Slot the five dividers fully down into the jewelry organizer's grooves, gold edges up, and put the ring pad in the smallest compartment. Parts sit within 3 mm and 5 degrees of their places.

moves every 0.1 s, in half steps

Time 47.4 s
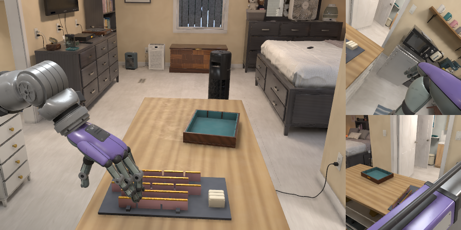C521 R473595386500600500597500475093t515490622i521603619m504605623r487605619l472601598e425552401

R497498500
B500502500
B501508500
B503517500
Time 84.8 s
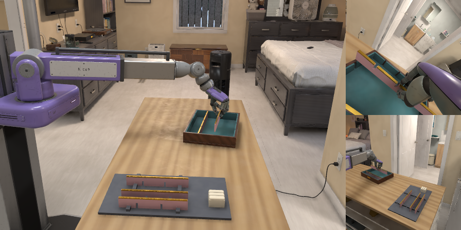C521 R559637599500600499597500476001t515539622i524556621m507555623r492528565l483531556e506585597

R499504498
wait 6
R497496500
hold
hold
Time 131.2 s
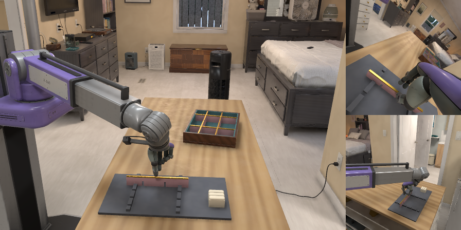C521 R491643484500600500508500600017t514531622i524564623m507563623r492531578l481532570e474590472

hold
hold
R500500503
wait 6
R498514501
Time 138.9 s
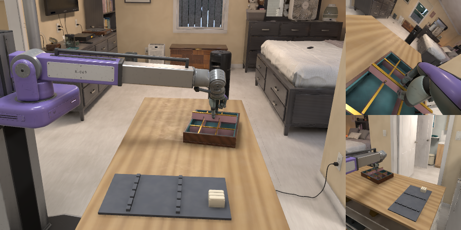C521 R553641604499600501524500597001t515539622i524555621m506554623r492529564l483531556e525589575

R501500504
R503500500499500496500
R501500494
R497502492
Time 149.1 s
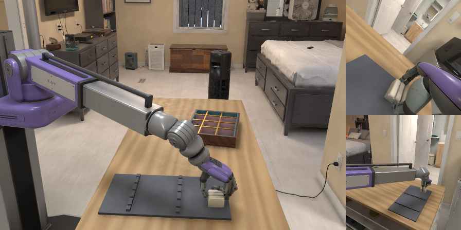C521 R538650460500600500600500493046t515512622i524572623m506574623r492532578l482532570e490597474

Rt501511498i499496499m500494498r500499497l501500498
Rt501516497i499493499m500492498r500499496l501499496
Ri499491499r500499496l502499496
Rr500499496l502499496
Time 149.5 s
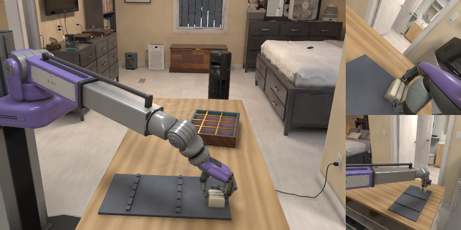C521 R538650460500600500600500493043t515515622i524573623m507573623r492531575l483531567e490597474

R498490501r500499496l502500496
R498474501r500499496l501499496
R497454507r500499496l501499496
R499436516502496499500r500499496l500499496
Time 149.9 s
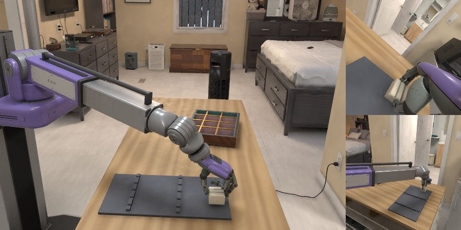C521 R538647461500600500600500493043t515515622i524573623m507573623r492529571l484530561e490593474

R499430540502490499500r500499496
R499438574500482500500r500499496l500501498
R498454604500476500500r500500496
R500470620500472500500
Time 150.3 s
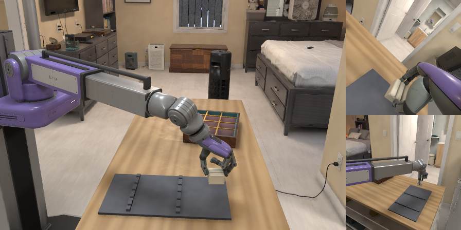C521 R538635473500600500600500503043t515515622i524573623m507573623r492528567l483530558e490584482

R499482626500472500500
R500490628500470500500r500500497l500500499
R500496628502470499500
R500498628502470499500
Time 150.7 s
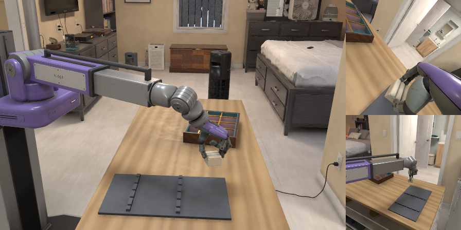C521 R539633496500600499598500522043t515515622i524573623m507573623r492529565l483531556e490582499

R500498628503470500500
R500498628501470502500
R500498628503470500500
R499498626502470499500
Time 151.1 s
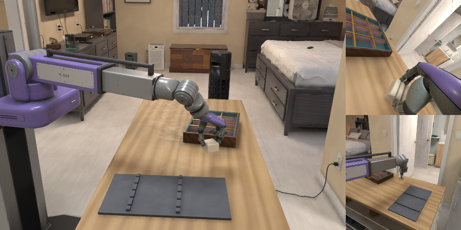C521 R539633520500600499592500540043t515515622i524573623m507573623r492528564l483531556e492582516

R499498626502470499500
R499498626500472500500
R500498628501472502500
R499496626503470500500
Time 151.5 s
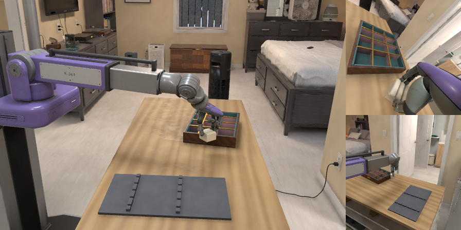C521 R540633544500600499582501557043t515515622i524573623m507573623r492528564l483531556e495582533

R500496625503470500500
R499498626502470499500
R499498626502470499500
R499498626502470499500
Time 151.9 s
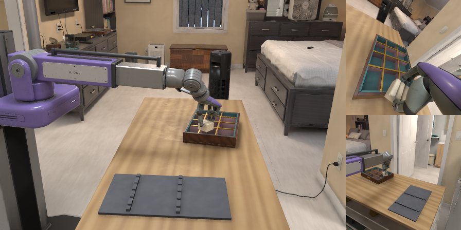C521 R540633568500600500570500572043t515515622i524573623m507573623r492528564l483531556e499582550

R500498625503472500500
R500498628501472502500
R499498626500470500500
R499496626502470499500
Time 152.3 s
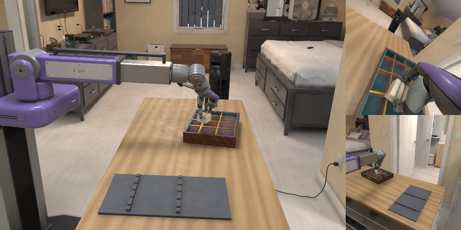C521 R541633592500600499555501583043t515515622i524573623m507573623r492528564l483531556e504582568

R499498626502470499500
R499498623503472500500
R500500618502472499500
R499500606502476499500
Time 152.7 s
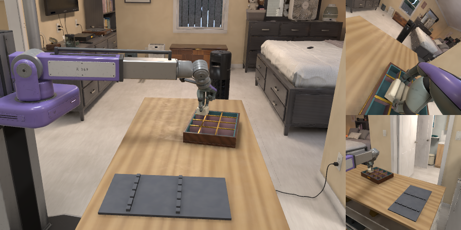C521 R541634616500600500538500592043t515515622i524573623m507573623r492528564l483531556e509582586

R499502592502478499500
R497504576503482500500
R498506556503486500500
R498508536500492500500
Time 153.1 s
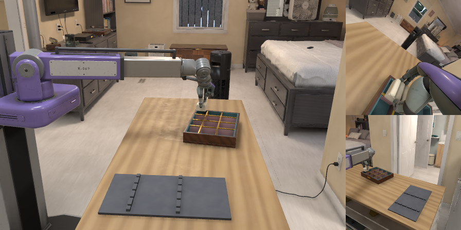C521 R542635630500600500527500596043t515515622i524573623m507573623r492528564l483531556e513583598

R499508520500496500500
R499508508
hold
hold
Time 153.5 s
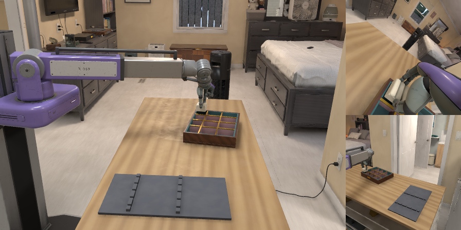C521 R542637634500600500525500597043t515515622i524573623m507573623r492528564l483531556e514585601

hold
hold
hold
R498498497
hold
R498498497
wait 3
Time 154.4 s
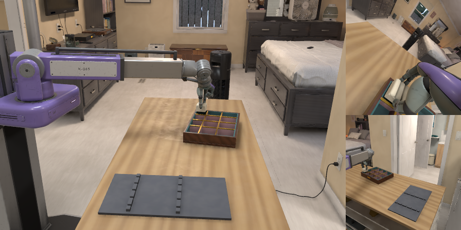C521 R542637634500600500525500597043t515515622i524573623m507573623r492528564l483531556e514585600

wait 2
R499504496502500499500
R501510494503500498500
R501514494
R499512498
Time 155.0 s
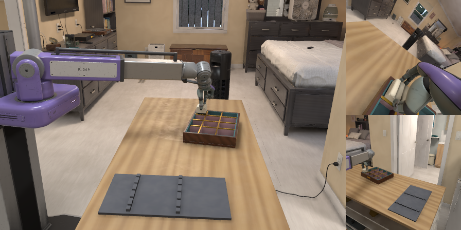C521 R542638633501600501525499597043t515515622i524573623m507573623r492528564l483531556e514587599

R497506502
R493502505
R493502505
R497502502
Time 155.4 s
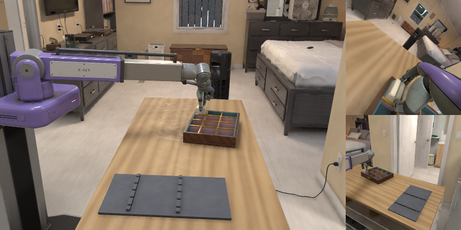C521 R542640634501600501525498597043t515515622i524573623m507573623r492528564l483531556e513588600

R499502498
R499502496
hold
hold
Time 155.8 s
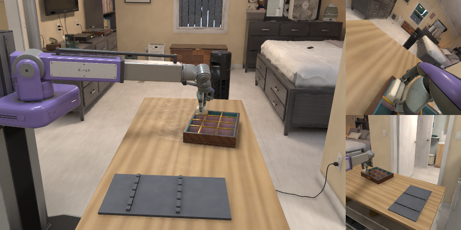C521 R542641634501600502525498597043t515515622i524573623m507573623r492528564l483531556e514589600

R499498498
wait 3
R497502500
R496506498
R496510498
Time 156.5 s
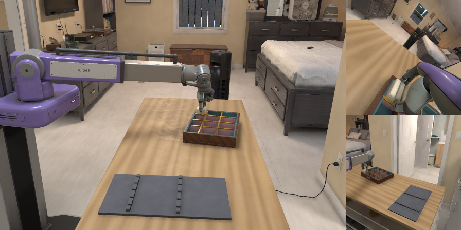C521 R542642634501600501525498597043t515515622i524573623m507573623r492528564l483531556e514590600

R498510497
R498510497
R498510497t500510499i500493499m499494499
Rt500503500i500498500m500498500
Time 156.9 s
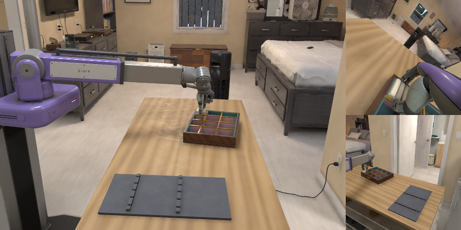C521 R542644634501600502525498597043t515515622i524573623m506573623r492528564l483531556e513592600

Rt500499500i499500500m501500500r500500501
Ri500501500m500501500r500500501
Rt500499500m500501500r500500499
Rt500499500i500501500m500501500r500500499
Rt500497500i500503500m500503500
Rt500494500i499508500m500510500r500500503l500500503
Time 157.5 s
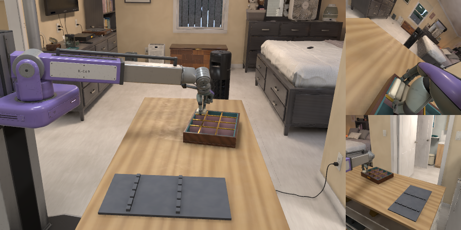C521 R542644633501600502525498597047t515513622i524576623m506575623r492528565l483531556e513592600

Rt500494500i500511500m500514500l500500508
Rt500497500i500507500m500514500r499502509l500500506
Rt500501500l499501509
Rm500499500r499501505
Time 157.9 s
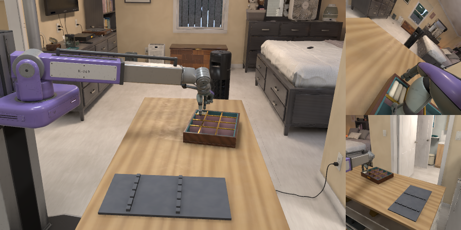C521 R542645633501600502525498597065t515507622i524586623m506589623r492529572l483531563e513592600

R499494498t500502500m500496500r500501503l500501505
R499492498m500496500r500501503
R499492498l500501502
R497494500m500499500l500501502
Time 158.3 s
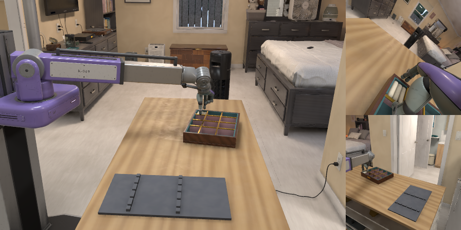C521 R542644633501600501525498597061t515510622i524586623m506586623r492531577l482532569e514591600

Rl500501502
hold
hold
R499484498
R496468498t500497500i500503500m500503500
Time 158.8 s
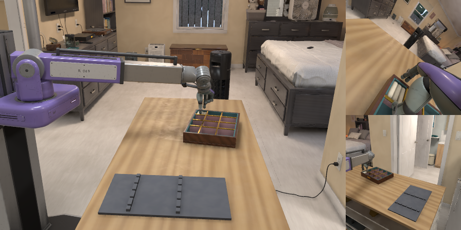C521 R542642633501600501525498597061t515510622i524586623m506586623r492531578l482532570e513591600

R489446495t500493500i500506499m500507500
R480430492t500490500i500509498m500510500
R462416485t500489500i500510498m500511500
R445412478498500501500t500489500i500510498m500511500
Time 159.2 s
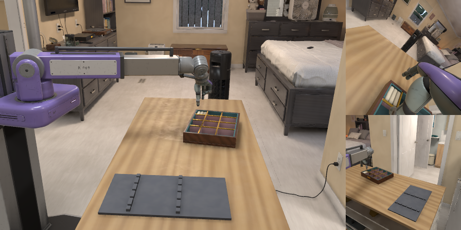C521 R537630632501600501525498597084t515498622i524596621m506597623r492531578l482532570e510581599

R429418472t500490500i500509498m500509500
R421432472m500506500
R425450474
R439464477
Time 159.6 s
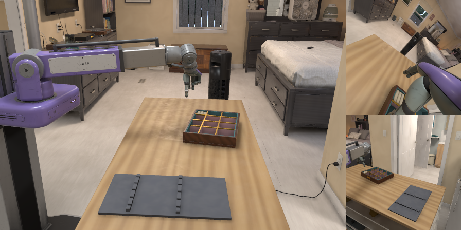C521 R524618627501600501525499597093t515490622i524603619m507605623r492531578l482532570e496570595

R462480485
hold
hold
R499498498498500501500
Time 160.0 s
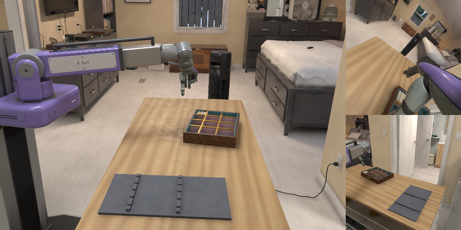C521 R520616626500600501525499597093t515490622i524603619m507605623r492531578l482532570e492568593

R499498498
hold
hold
hold
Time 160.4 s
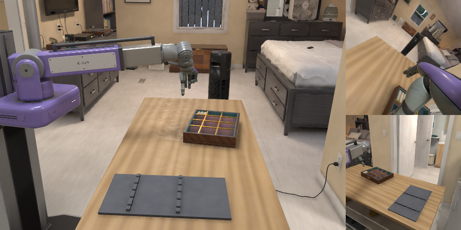C521 R521616626500600500525500597093t515490622i524603619m507605623r492531578l482532570e492567593

hold
hold
hold
hold
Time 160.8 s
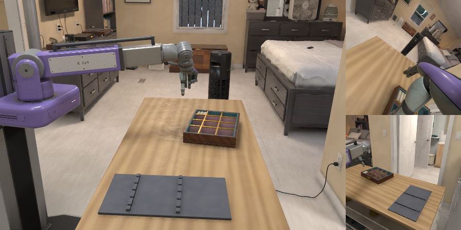C521 R521616626500600500525500597093t515490622i524603619m507605623r492531578l482532570e492567593

done
